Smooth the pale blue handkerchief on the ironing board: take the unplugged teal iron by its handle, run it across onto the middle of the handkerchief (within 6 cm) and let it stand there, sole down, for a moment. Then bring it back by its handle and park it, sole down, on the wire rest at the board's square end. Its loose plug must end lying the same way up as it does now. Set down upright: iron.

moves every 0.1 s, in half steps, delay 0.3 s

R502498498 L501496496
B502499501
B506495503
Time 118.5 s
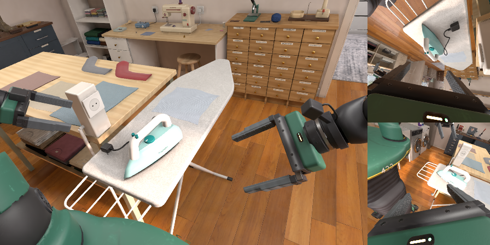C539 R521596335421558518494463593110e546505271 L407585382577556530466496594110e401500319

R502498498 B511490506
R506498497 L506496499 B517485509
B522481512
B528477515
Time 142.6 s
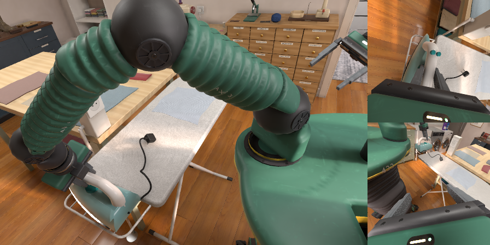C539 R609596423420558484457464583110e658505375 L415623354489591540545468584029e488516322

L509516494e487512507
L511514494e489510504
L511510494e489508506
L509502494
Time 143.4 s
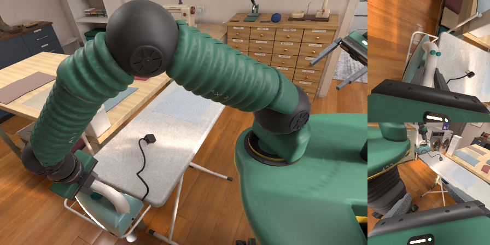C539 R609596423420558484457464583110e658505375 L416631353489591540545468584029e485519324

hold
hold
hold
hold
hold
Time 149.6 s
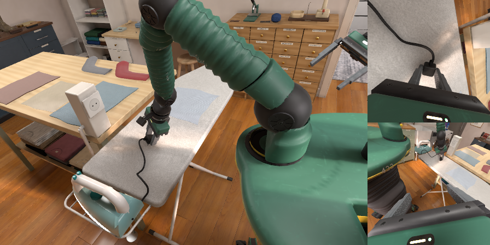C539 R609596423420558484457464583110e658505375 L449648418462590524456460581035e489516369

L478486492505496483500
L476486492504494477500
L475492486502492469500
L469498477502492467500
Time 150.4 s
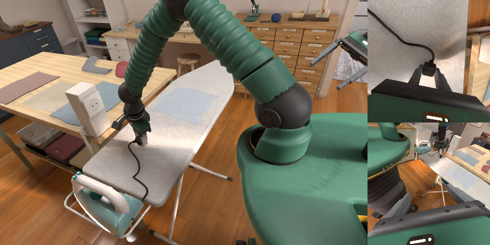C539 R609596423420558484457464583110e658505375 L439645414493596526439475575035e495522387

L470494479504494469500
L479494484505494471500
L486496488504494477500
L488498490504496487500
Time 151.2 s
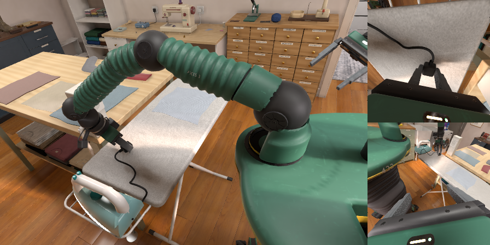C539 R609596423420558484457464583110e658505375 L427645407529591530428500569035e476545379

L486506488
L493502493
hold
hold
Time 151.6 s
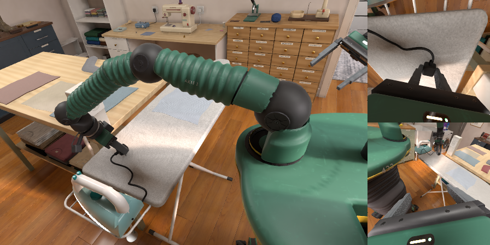C539 R609596423420558484457464583110e658505375 L423647405530591530427501569035e473551376

hold
hold
L500498498500500502522
hold
hold
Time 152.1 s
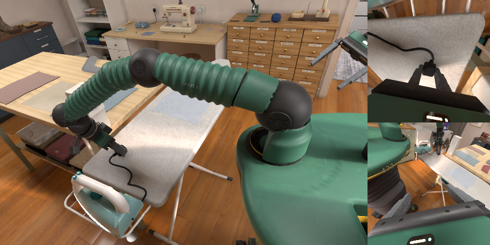C539 R610596423420558484457463583110e658505375 L422647404529590531427500569035e473552376

hold
L501490496
L496472489
L488450482
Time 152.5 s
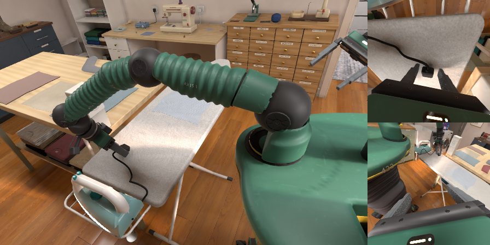C539 R609596423420558484457464583110e658505375 L422647404529591531427500569057e473551376

L489426472
L495410464500500500540
L511402459500500500540
L528408456500500498540
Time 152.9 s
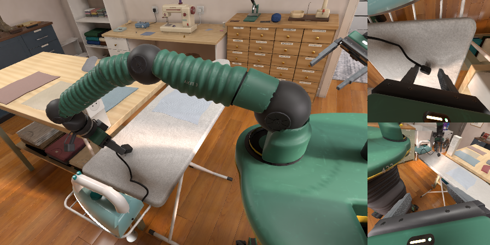C539 R609596423420558484457464583110e658505375 L420638401529591531427500569057e473547374

L532424463500502498530e526444499
L527444472
L516470487
L505490495500500498500
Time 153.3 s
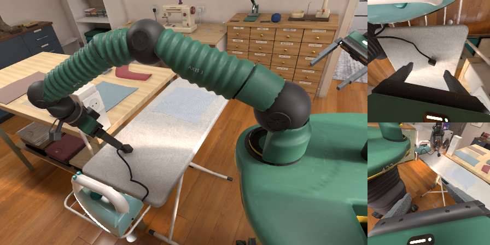C539 R609596423420558484457464583110e658505375 L424620393528591531427499569109e478532372

L502498498
hold
L504498499498500500497
L505502505495498507500
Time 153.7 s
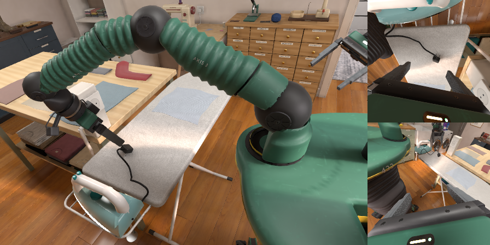C539 R609596423420558484457464583110e658505375 L425616392529591531427500569110e480530372

L508506513488498514497
L514512520482496522497
L515516526479494526500
L515518528477494529497
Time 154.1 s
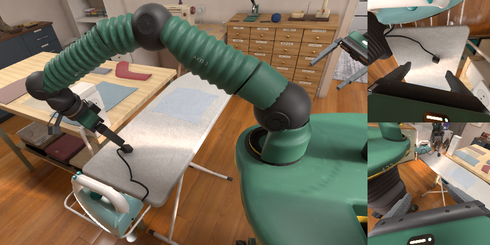C539 R609596423420558484457464583110e658505375 L426618393525593527427499568106e483527375

L515516528475496531500
L515516528475496531497
L517516527475494531500
L515516526475494531497
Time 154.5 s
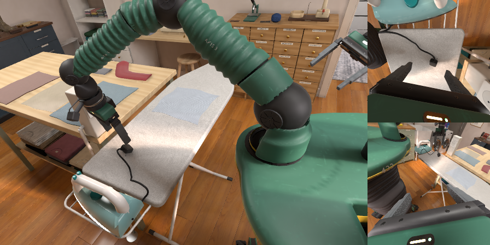C539 R609596423420558484457464583110e658505375 L429622399504599512425495565101e496519386

L513516524475494529500
L510514521475494529497
L507514517477494529500
L507522515482496524497
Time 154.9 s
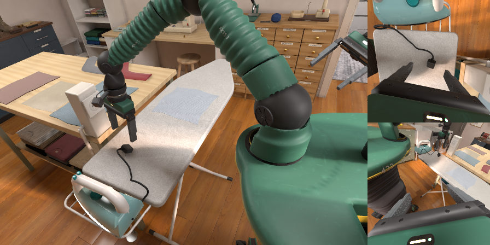C539 R609596423420558484457464583110e658505375 L431626405483598495423490564095e510519398

L503534514487498517500
L493550503493498507497
L484560493498500502500
L481558485500500500497
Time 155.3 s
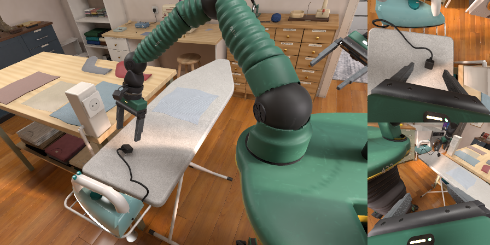C539 R610596423420558484457464583110e658505375 L433632409467592481423486563089e520528409

L483548487
L486538488502500502497
L490530492
L495516495500502500497
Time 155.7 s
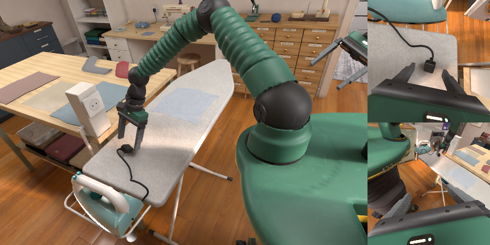C539 R609596423420558484457464583110e658504375 L429644407467592479423486562083e515536411

L499502496500502500500
L501496496500500500497
hold
L502496498500500500497
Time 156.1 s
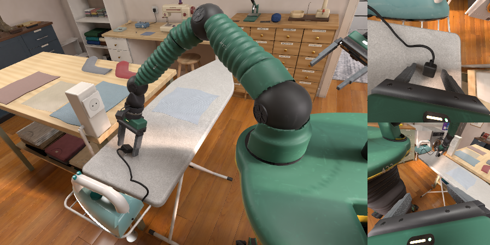C539 R609596423420558484457464583110e658505375 L427649406466592480424486563077e512539411

hold
L502496498500500500497
hold
L502496498502500502497
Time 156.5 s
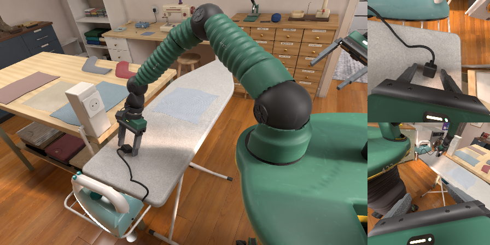C539 R609596423420558484457464583110e658505375 L427649406466592480424486563071e512539411

hold
L502496498500500500497
hold
L502496498500500500497
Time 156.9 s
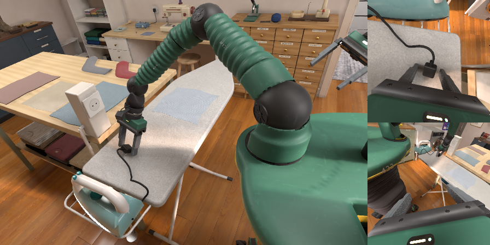C539 R609596423420558484457464583110e658505375 L427649406466592481424485563065e512538411

hold
L502496498500500500497
hold
L502496498500500500497
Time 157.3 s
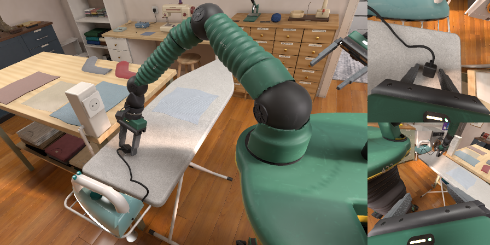C539 R609596423420558484457464583110e658505375 L427649406466592480424485563059e512539411

hold
L502496498500500500497
hold
L502496498500500500497
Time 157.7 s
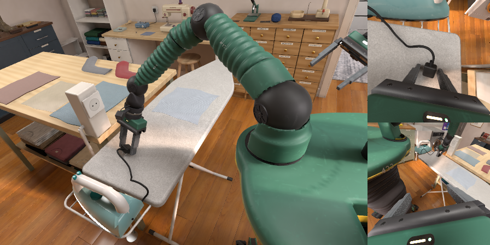C539 R609596423420558484457464583110e658505375 L427649406466592480424485563053e512539411

hold
L502498498500500500497
hold
L502496498500500500497
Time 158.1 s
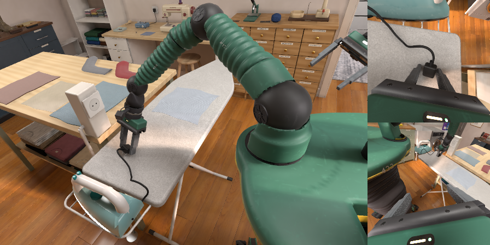C539 R609596423420558484457464583110e658505375 L427649406466592480424486563047e512539411

hold
L502496500502500502497
hold
L502496498500500500497
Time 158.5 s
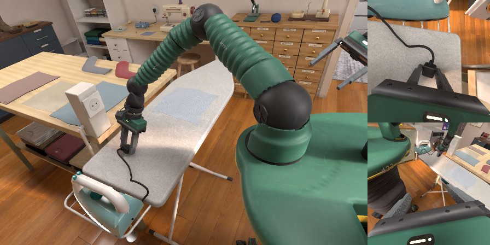C539 R609596423420558484457464583110e658505375 L427649406466592480424486563041e512539411

hold
L502496498500500500497
hold
L504496497500500500497
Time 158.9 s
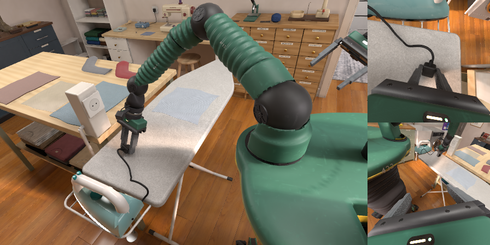C539 R609596423420558484457464583110e658505375 L427649406466592480424485563037e512539411

hold
L500492500505498495500
L498486502510498490500
L495482505515496485500
L493484507521496482500
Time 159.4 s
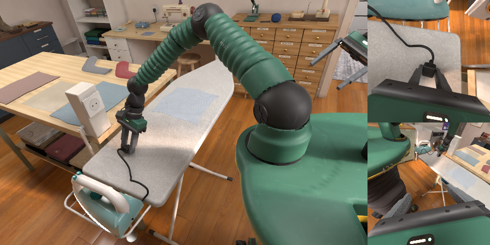C539 R609596423420558484457464583110e658505375 L427649406467593481423486562036e511538410

L493488507524496477497
L497492507526496477500
L500494508526496477500
L500496508526496477500
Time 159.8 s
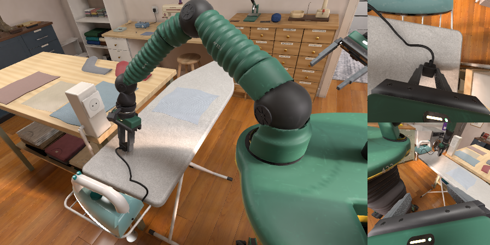C539 R609596423420558484457464583110e658505375 L426647408480598493420488558036e502533402

L498496509528494474500
L498496509528494474500
L497494507528496476500
L499494506526496477500
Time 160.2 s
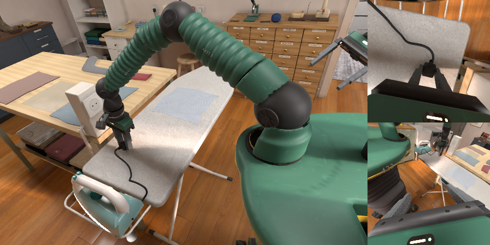C539 R609596423420558484457464583110e658505375 L425646410497599511416492553036e490534392

L501494506524496477500
L501494506523496479500
L501494504519496484500
L499496504514496489500
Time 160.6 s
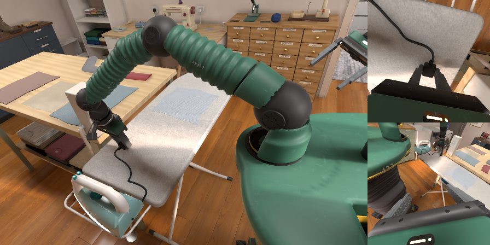C539 R609596423420558484457464583110e658505375 L424646412514595529413497550036e481539383

L495500505
L491506508
hold
L500500502500500500522
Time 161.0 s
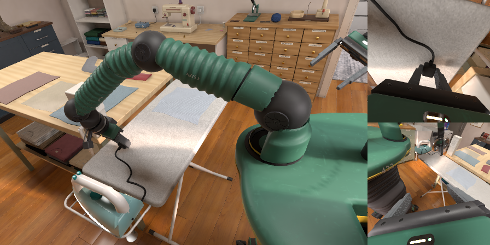C539 R609596423420558484457464583110e658505375 L423646413521590538412500547036e476544378

hold
hold
hold
hold
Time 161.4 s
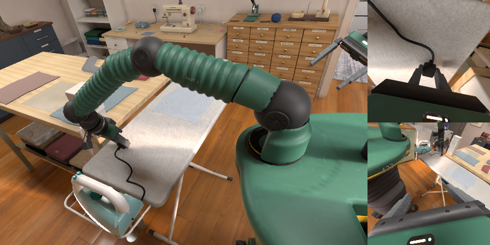C539 R609596423420558484457464583110e658505375 L423647414521590538412500548050e475546378

hold
hold
L502496498500500500497
hold
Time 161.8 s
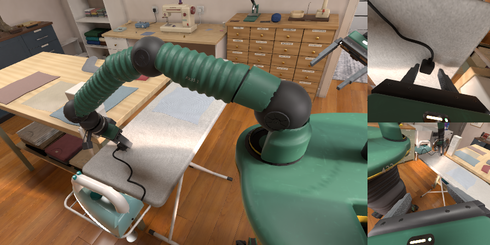C539 R609596423420558484457464583110e658505375 L423647414521590538412500548058e475546378

L502496498500500500497
L502496498502500500497
hold
L502496498500500500497
hold
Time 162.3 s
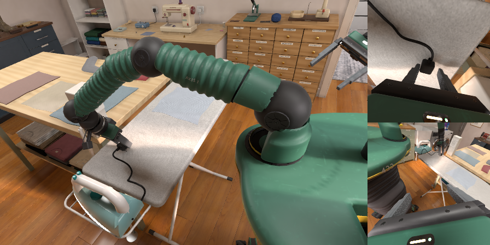C539 R609596423420558484457464583110e658505375 L422647414521590538412500548052e475546378

L502496498500500502497
hold
L502496498500500500497
hold
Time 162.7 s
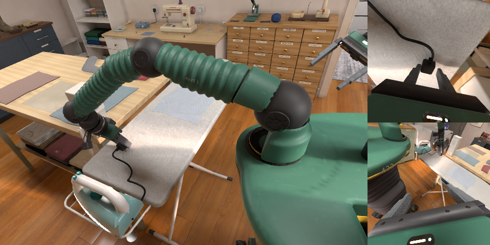C539 R609596423420558484457464583110e658505375 L422647414521590538412500548046e475546378

L504496497500500500497
hold
L502496498500500500497
hold
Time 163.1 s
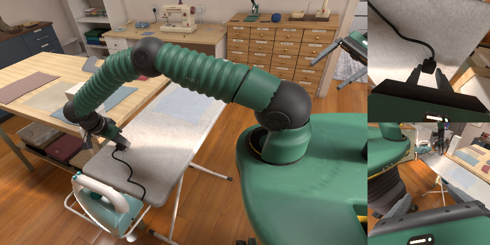C539 R609596423420558484457464583110e658505375 L422647414521590538412500548040e475546378

L502496498500500500497
hold
L502496498500500500497
hold
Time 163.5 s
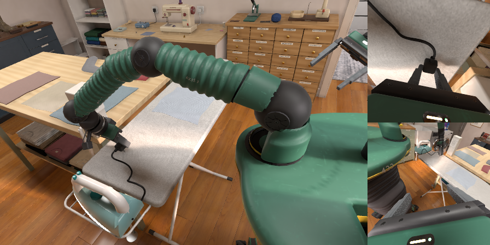C539 R609596423420558484457464583110e658505375 L422647414521590538412500548035e475546378

hold
L499494496500498500500
L497488494500494502500
L490484490500486502500
L484486483498476500500
L479492477496472501500
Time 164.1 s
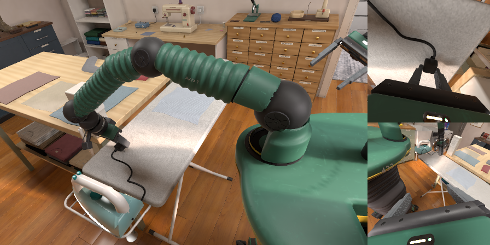C539 R609596423420558484457464583110e658505375 L422647414520590538411500546035e476545378

L477498478496472503500
L483504483496476503500
L492504489498486500500
L497502494500494500524
